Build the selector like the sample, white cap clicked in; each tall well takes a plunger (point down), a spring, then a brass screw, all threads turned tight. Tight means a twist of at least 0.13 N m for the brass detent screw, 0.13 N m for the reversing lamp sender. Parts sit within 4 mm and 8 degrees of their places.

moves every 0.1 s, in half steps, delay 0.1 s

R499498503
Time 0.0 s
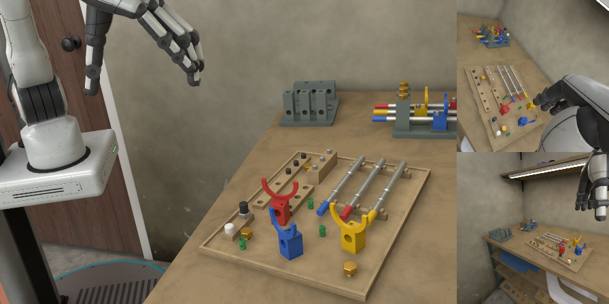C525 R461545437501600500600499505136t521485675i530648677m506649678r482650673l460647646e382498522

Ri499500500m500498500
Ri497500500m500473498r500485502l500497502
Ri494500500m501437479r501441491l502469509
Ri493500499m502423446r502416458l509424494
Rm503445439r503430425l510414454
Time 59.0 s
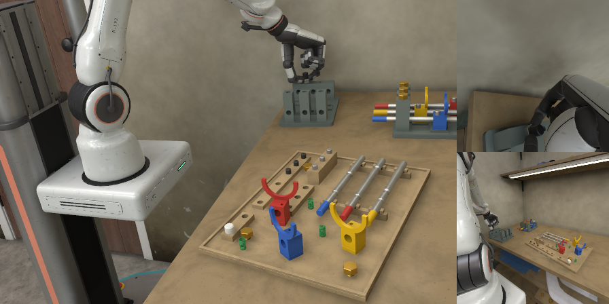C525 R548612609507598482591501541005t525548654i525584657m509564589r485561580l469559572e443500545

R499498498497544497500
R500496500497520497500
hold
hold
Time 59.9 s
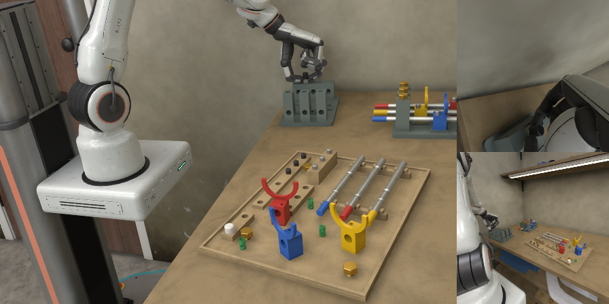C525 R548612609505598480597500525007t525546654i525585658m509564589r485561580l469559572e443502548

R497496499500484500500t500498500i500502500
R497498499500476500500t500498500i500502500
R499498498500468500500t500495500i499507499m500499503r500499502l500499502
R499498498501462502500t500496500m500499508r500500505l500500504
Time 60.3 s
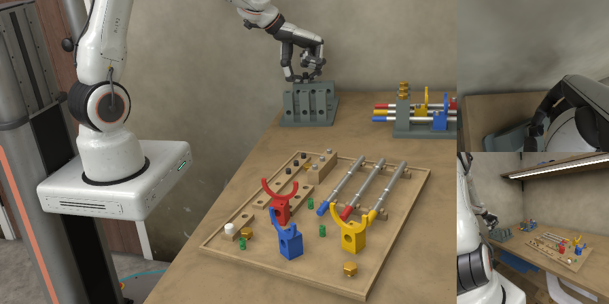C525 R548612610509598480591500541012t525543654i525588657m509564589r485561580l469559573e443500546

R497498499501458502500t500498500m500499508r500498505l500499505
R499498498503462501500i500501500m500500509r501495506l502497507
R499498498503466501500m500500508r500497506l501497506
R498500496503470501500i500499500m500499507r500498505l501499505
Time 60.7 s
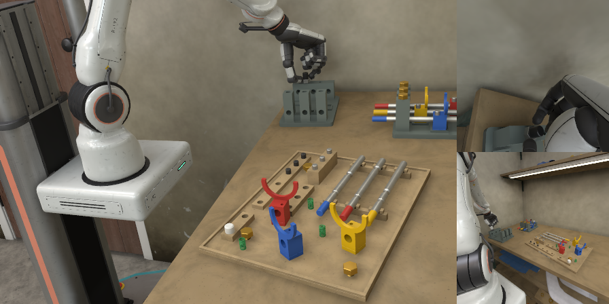C525 R548612610514598483575501566015t525541654i524593657m509563601r486556588l470556581e442499542

R499500498503472501500l500500503
R499498498503472501500r500500503l501500502
R497500499501472502500
R497500499501470502500m499500501r500501502
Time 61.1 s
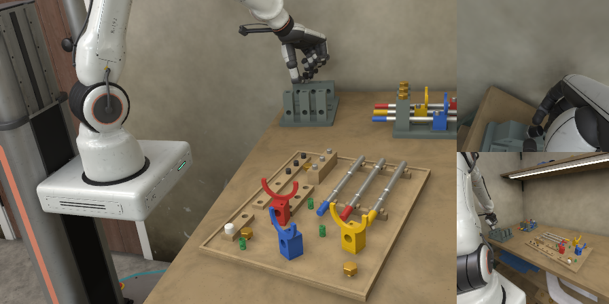C525 R548612610517598487559501581014t525541654i524592657m509561605r486556592l470556584e444500541

R497500499503466503500r500501502
R499498498503466503500
R500498500501462502500
R498498501501454502500
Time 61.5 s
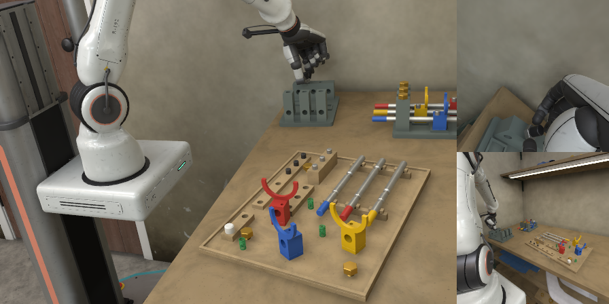C525 R549612610520598492535501594014t525541654i524592657m508561605r486557594l470556584e447501540

R497500499503450503500
R497498499503442503500
R497500499502430504500
R498500501500418504500
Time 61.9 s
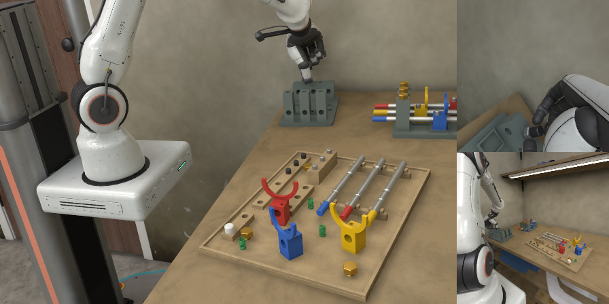C525 R548612611522598502489500599014t525541654i524592657m508561605r486557594l470556584e456505540

R499500498500414504500
R497500499500418504500
R497502497500442504500
R497504497498466505500
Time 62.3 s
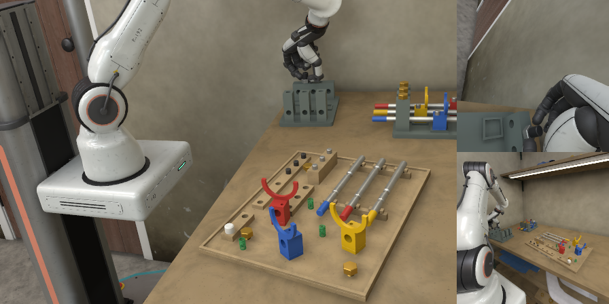C525 R548612612518597514437501578014t525541654i524592657m508561605r486557594l470556584e470516544

hold
R497500499499496503500
hold
hold
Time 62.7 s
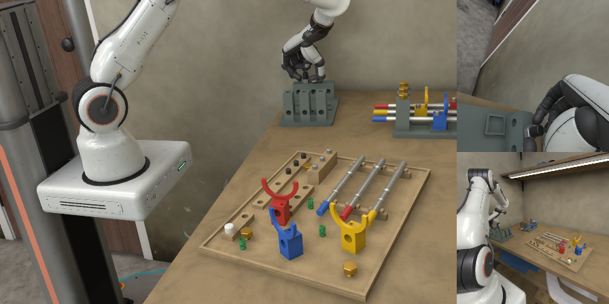C525 R548612612515598514432500573014t525541654i524592657m508561605r486557594l470556584e472519545

Rt500503500i501496500
R497498499500502500500t500505500i501495500
Ri501494500
R497498499500502500500i500494500
Rt500497500i500494500
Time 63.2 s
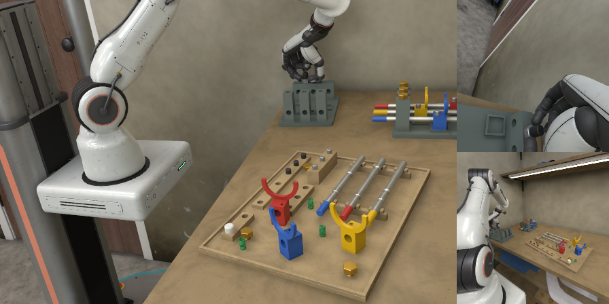C525 R548612612515598514432500574008t525545655i525587657m508561605r486557594l470556584e472518545

R497498499500508500500i500494500
R497498499500538500500t500504498i501495497m500501499r500500499
R499498498499568498500t501515494i502488492m500500496r500500496l500500497
R500498496499582498500t503524490i504481488m501500495
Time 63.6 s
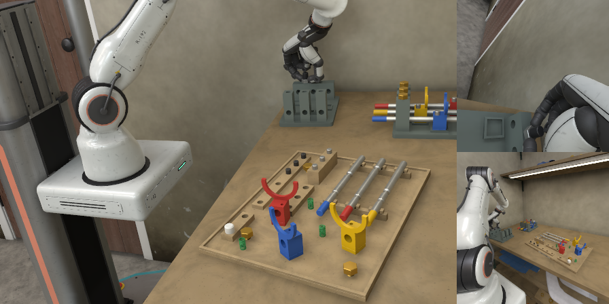C525 R548612612517598510448500586007t524544654i526583657m508562604r486557593l470556584e466513543

R498496496501584497500t503524489i504479487m500500495r500500496l501501496
R496496495500578496500t503524489i505477486m500500495r500500496l501501496
R494498496500570496500i502476486m500500496r500500496
R494498496500562496500m500500496r500501496l500501497
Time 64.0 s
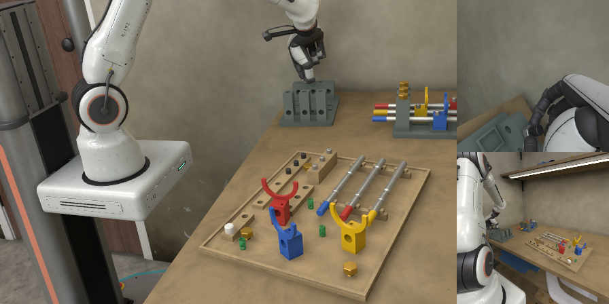C525 R549613611519598498507501600005t525546654i525584656m509562598r486557588l470557579e452503540

R497498497498550496500i505477486m500500496r500501496l500501497
R495498498498544496500i504476485m500500496r500501496l500501497
R495498498498540496500i504476486m500500496r500501496l500501497
R495498498499534498500
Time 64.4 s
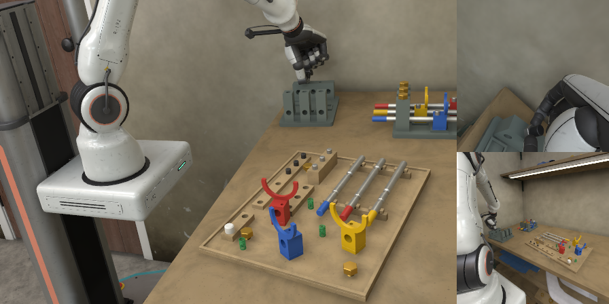C525 R549612610518598491544500590005t525547654i526584657m509562593r486558583l470558575e446500540

R495498498499530498500i504476485m500502498r499502498l500501498
R496498500499530498500
R496498500499530498500
R497498499497528499500m500501499r500502499
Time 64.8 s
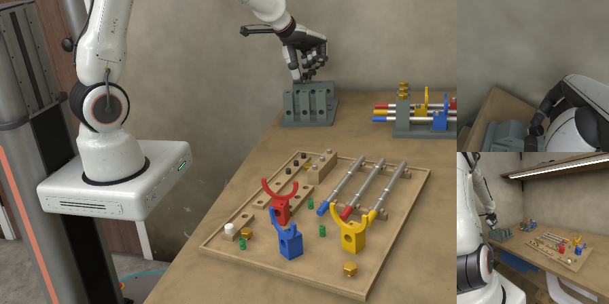C525 R548612610515598487565500576005t525547654i525584657m509563590r486560580l469559573e443500541

R497498499497530499500
R497498499499532498500
R497498499499532498500
R497498499497536499500
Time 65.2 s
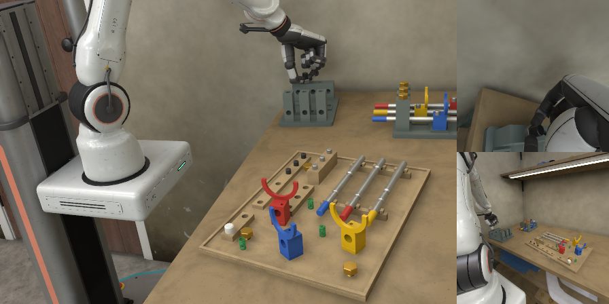C525 R548613610511598485580500560006t525547654i525584657m509564589r486561580l469559573e442500543

R497498499497548499500
R497496499497556497500
R500496500497544497500
R500496500497520497500
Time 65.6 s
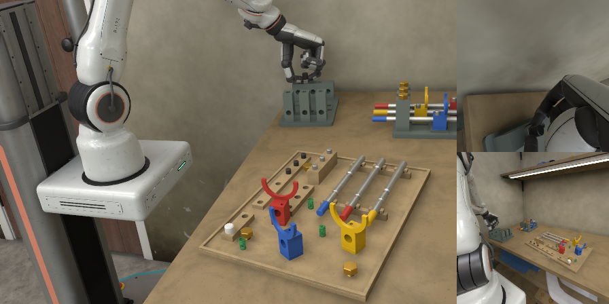C525 R547613609505598481596500527006t525547654i525584657m509564589r486561580l469559573e443501548

hold
hold
Rt502517492i504482489
R500496500500498500500t500506498i501493497
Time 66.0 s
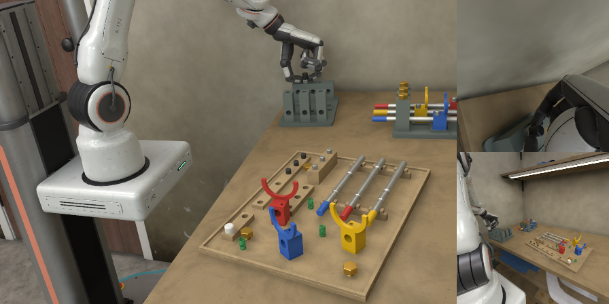C525 R547613609505598480597500523006t525547654i525584657m509564589r486561580l469559573e444502549

R500496500500496500500t500499500i500501500
R498494501498492501500t500498500
R499494498498484501500t500498500i500502500
R499494498500474500500t500498500i500502500
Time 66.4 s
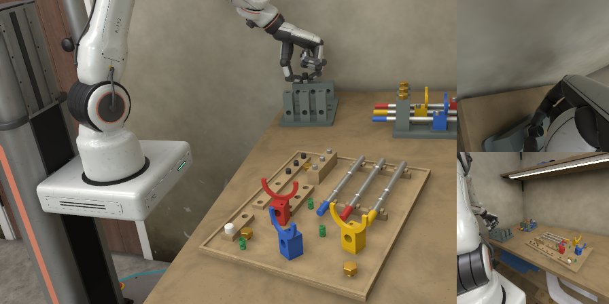C525 R547612609506598480595501530009t525544654i525585657m509564589r486561580l469559573e443501547

R499498498502466499500t500495500i499507500m500499502r500499502l500499502
R497498499503462501500t500496500m500499508r500500505l500500504
R497500499501460502500t500499500i499504499m500499508r500497508l501497507
R499498498501462502500m500500509r500498505l501499504
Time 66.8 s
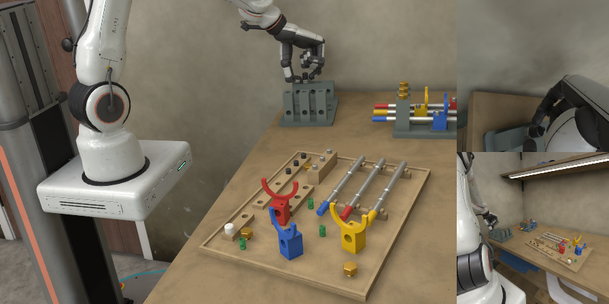C525 R548612610511598482583501555016t525540654i524592657m509563596r486560585l469558577e442500544

R499498498503466501500m500499508r500499503l501498506
R499498498503470501500m500499507r500498505l501498504
R499498498503472501500l501498504
R499498498503472501500m500500502r500499504l500500502
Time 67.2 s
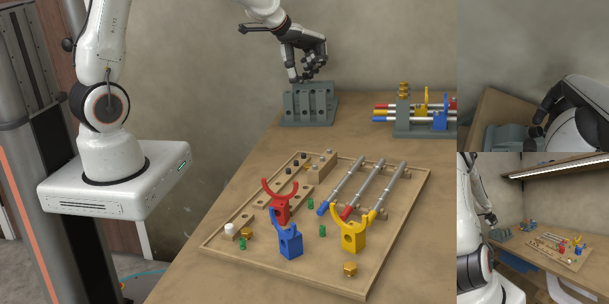C525 R548612610515598485567501574014t525541654i524592656m509562604r486557591l470555583e443499541

R498500496503470501500r500500503l500500502
R498500496501470502500
R497500499501468502500
R498500501501466502500
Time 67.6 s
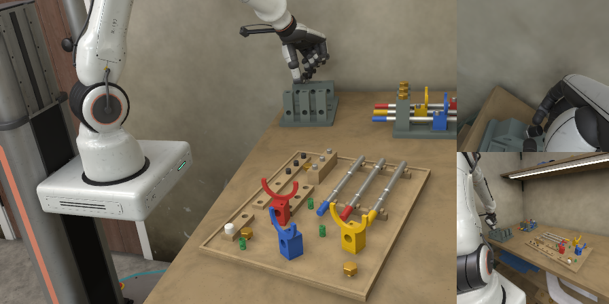C525 R548612610519598489548501588014t525541654i524592656m509562605r486557594l470555585e445500540

R500498500503462503500
R499498498503456503500
R497498499503448503500
R498498501501442502500
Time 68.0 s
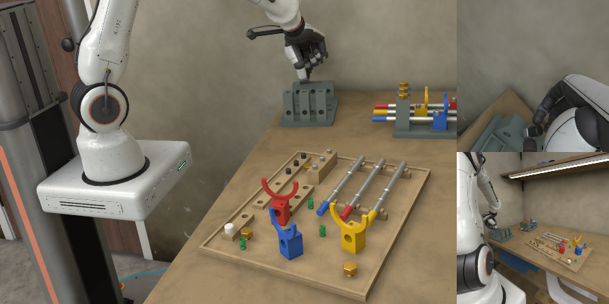C525 R548612611521598496516500599014t525541654i524592656m509562605r486557594l470555585e451502540

R498500501501430502500
R498500501502418504500
R499500498501412506500
R497500499501420506500
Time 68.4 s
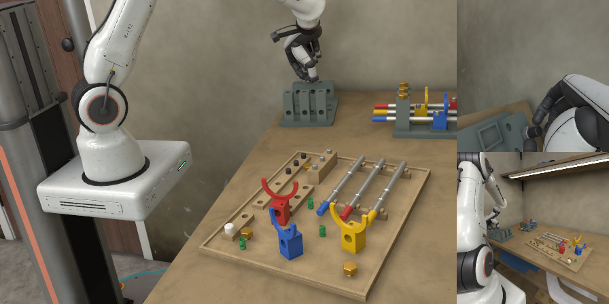C525 R548611612520598509457501590014t525541654i524592656m509562605r486557594l470555585e464511542

R497502497500442504500
R498502496499466503500
R497500499499484503500
hold
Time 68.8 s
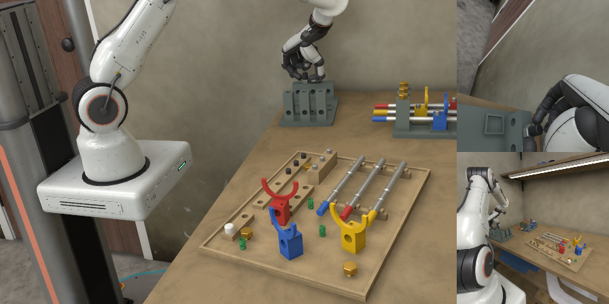C525 R548612612516598515432500573014t525541654i524592656m509562605r486557594l470555585e472518545

hold
hold
R497500499498502501500t500503500i501497500
Rt500505500i501495500
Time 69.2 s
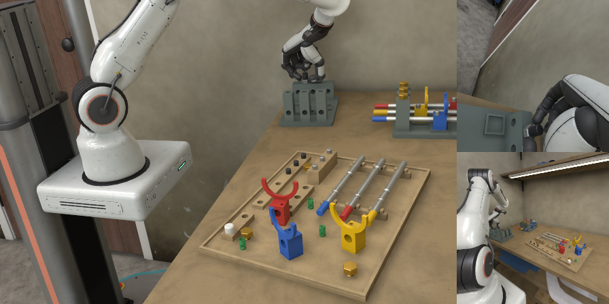C525 R548612612515598514432500573013t525542654i524592656m509562605r486557594l470555585e472519546

R497498497500502500500
Ri500495500
R496498500500502500500t500497500i500495500
R496498500500508500500i500495500
